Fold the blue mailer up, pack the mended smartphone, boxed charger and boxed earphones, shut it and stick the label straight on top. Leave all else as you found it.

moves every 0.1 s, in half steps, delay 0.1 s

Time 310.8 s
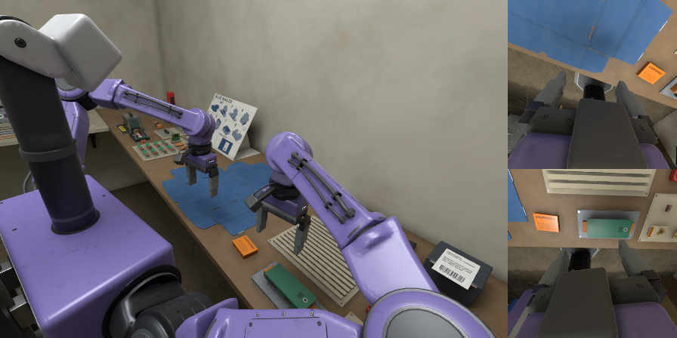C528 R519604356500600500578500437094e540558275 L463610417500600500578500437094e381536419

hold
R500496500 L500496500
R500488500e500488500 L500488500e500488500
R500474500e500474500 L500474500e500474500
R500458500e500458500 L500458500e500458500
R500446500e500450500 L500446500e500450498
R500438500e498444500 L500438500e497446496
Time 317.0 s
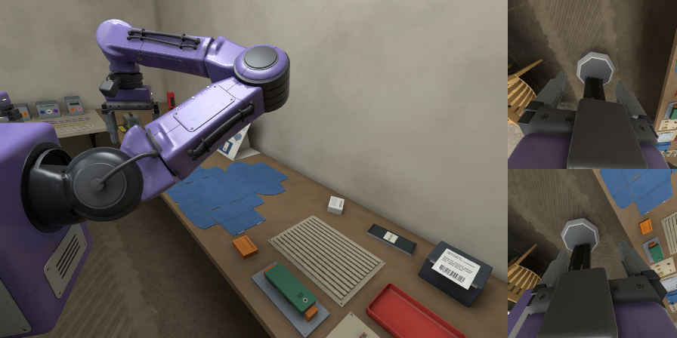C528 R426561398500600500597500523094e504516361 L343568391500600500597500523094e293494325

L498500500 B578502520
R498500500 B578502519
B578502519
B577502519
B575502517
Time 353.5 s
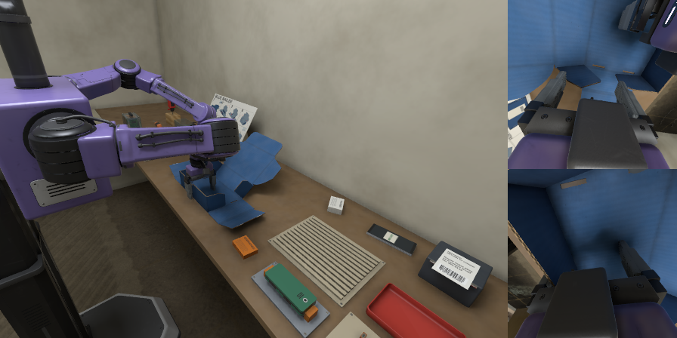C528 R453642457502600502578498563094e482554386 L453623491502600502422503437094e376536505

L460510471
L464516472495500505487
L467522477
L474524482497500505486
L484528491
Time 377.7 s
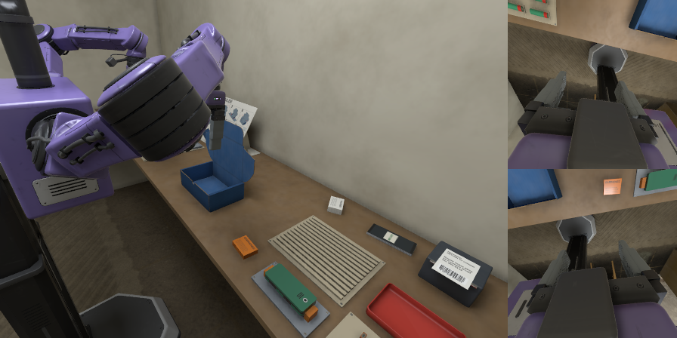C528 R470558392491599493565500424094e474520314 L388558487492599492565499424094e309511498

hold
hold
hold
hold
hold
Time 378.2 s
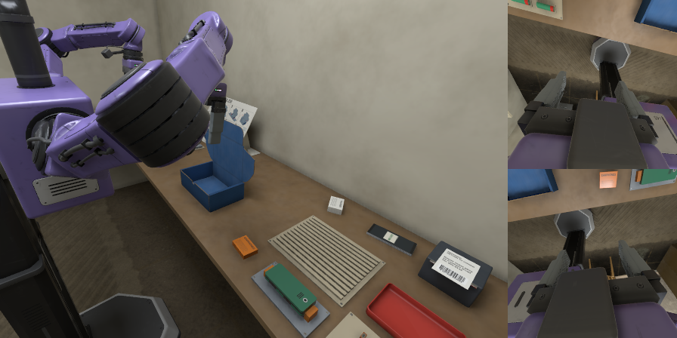C528 R470555390489599491565500424094e474520313 L385554488490599491565500424094e308513499

R498498498 L498498498
L498498498
hold
L498500498
hold
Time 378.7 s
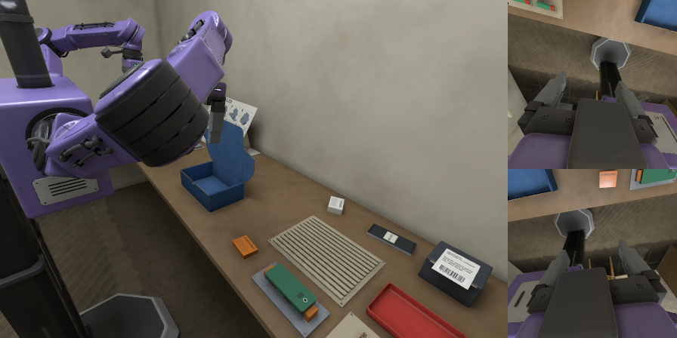C528 R470554389489599491565500424094e474520313 L385554488490599491565500424094e308513499

hold
R504504499500498500500
R531526492502482500500
R562550483504464499500
R587570476506450499500
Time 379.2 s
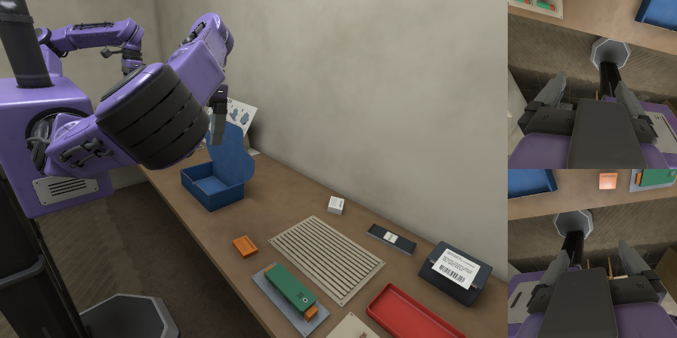C528 R472556389490599491569500428094e474521313 L384554488490599491565500424094e308513499

R595576473506446499500
R595578473506446499500
R593576475506444497500
R593576475508444497500
R593576475508444497500
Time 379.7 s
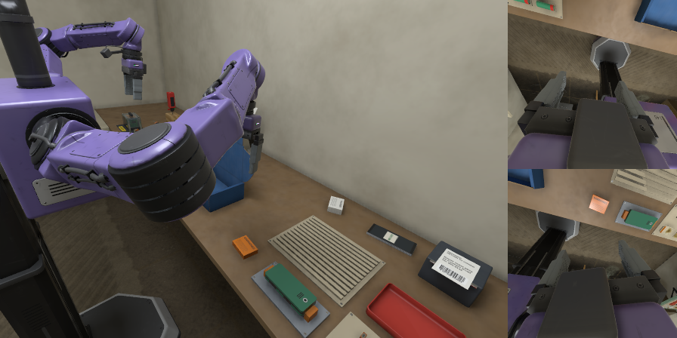C528 R492573383493599492592503461094e477535309 L385554488490599491565500424094e308513499

R595576475508444497500
R595576475506444497500
R595576475506444497500
R595576475506446497500
R595574477508446497500
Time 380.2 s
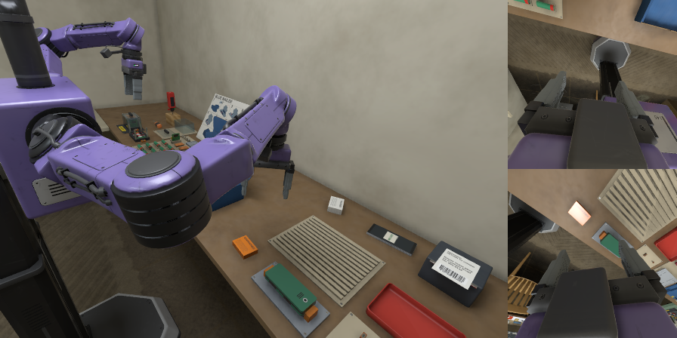C528 R512589378497600494600503501094e476542306 L385554488490599491565500424094e308513499

R595574477508444497500
R595576477508444497500
R589572476508446497500
R562550485506462497500
R533524492
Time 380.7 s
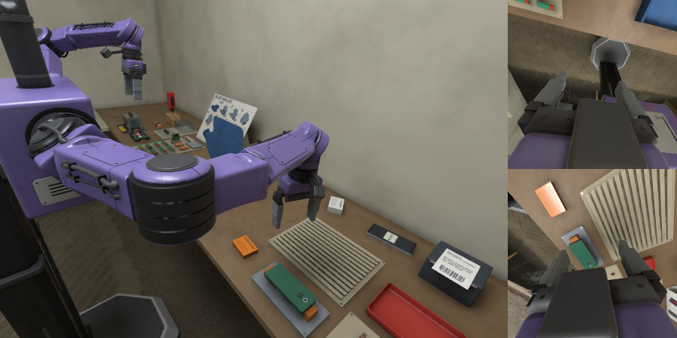C528 R532605373499600499591502541094e478544309 L385554488490599491565500424094e308513499

hold
hold
hold
hold
hold
R500500502
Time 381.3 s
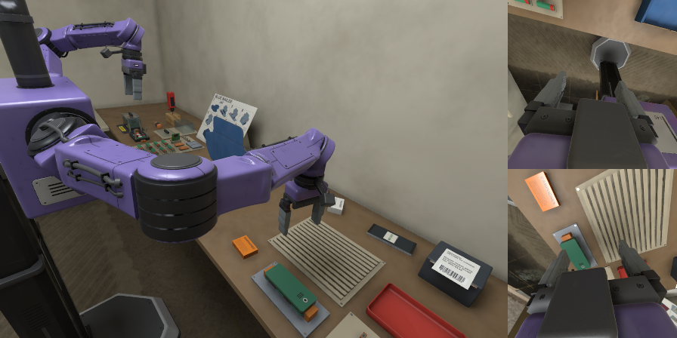C528 R535607372500600500589500545094e479544310 L385554488490599491565500424094e308513499

R500500502
hold
R500500502
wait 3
B502500496
B507500486
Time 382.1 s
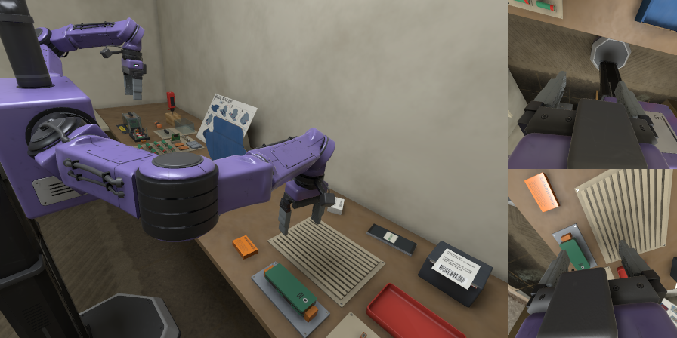C528 R535607372500600500589500545094e479544310 L385554488490599491565500424094e308513499

B514500469
R504502499 L506500501 B522499452
R506504497 B529498438
B534498429
B536498425
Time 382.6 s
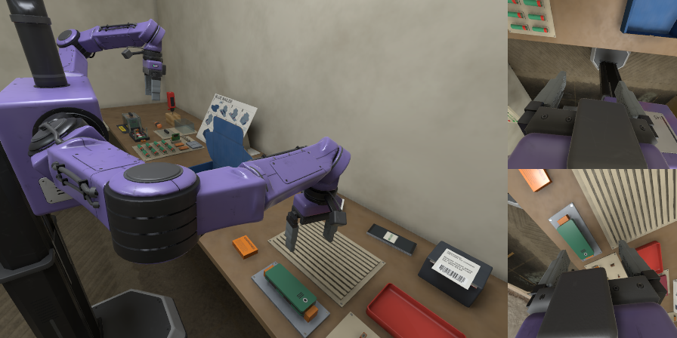C528 R539607351500600500596500530094e474544299 L411554490488599493551500414094e337513513

R500500498 B537497423
B536497424
L500500498 B533498431
B527498444
B521499457
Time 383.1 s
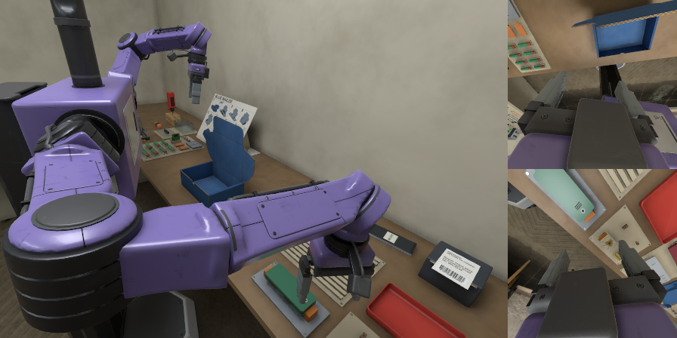C528 R540607321500600500600500507094e465544286 L447554485487599496531500405094e376513525

R496496503 L494498501 B513499472
L492498501 B507500490
R499496506 L492500503 B506500507
R499498504 B513500525
R503500506 L499500504 B523501543
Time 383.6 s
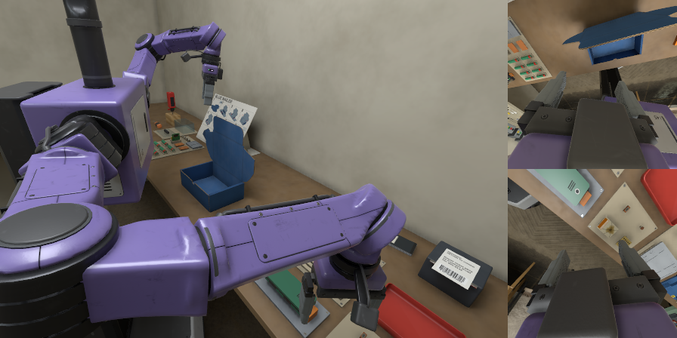C528 R541607314500600500600500502094e462544282 L456554483487599497525500403094e392513527

B532501558
R509504506 B538502569
R505502505 B542502575
L496500503 B543503579
L494500501500498500500 B542503576
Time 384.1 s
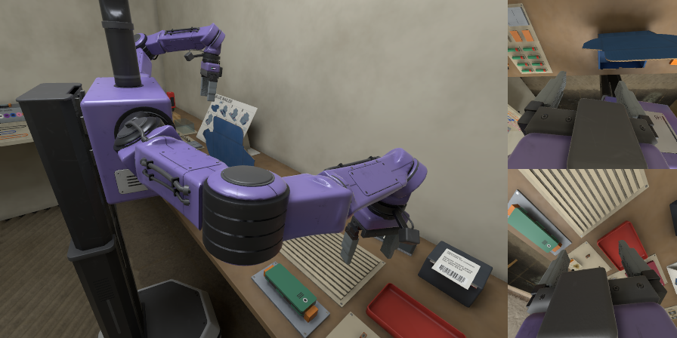C528 R572607354500600500597500523094e499543303 L453554501488599494545500411094e382513530

B538502570
B532502557
B524501544
L499498496 B514501528
R495496493 L497498494500502500500
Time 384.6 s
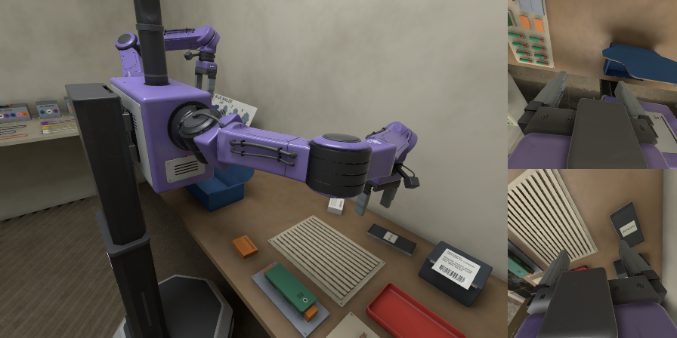C528 R593607398500600499591501542094e534543335 L447554517489599491563500422094e370513530

L499498494
R497498492
hold
hold
hold
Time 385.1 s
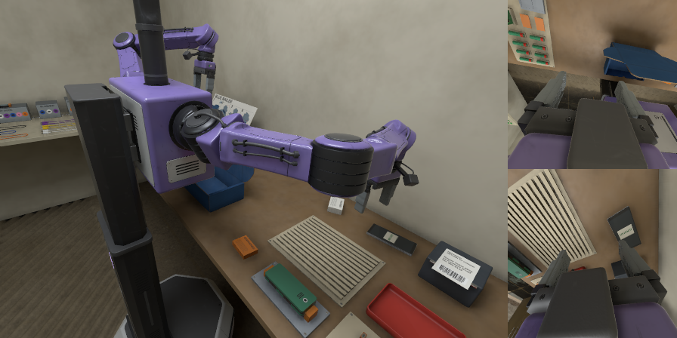C528 R593607398500600500590500543094e536544337 L446554517489599491563500422094e370513530

hold
hold
hold
hold
hold
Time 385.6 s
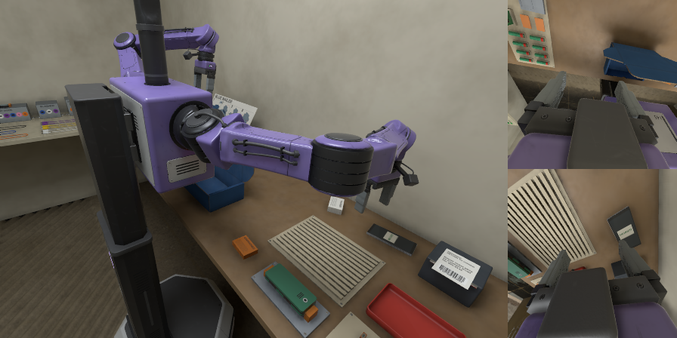C528 R593607398500600500590500543094e536544337 L446554517489599491563500422094e370513530

hold
R533504504500484500500
R569510510500468500500
R598516515500454500500
R607520517500450500500
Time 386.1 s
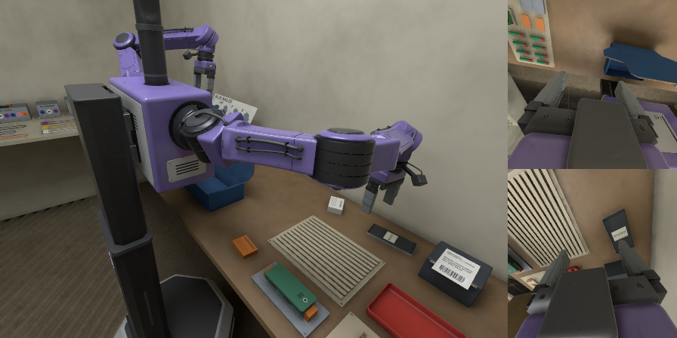C528 R600608399500600500585500553094e539542341 L446554517489599491563500422094e370513530

R606518515500450498500
R598514515500454498500
R569510510502468498500
hold
hold
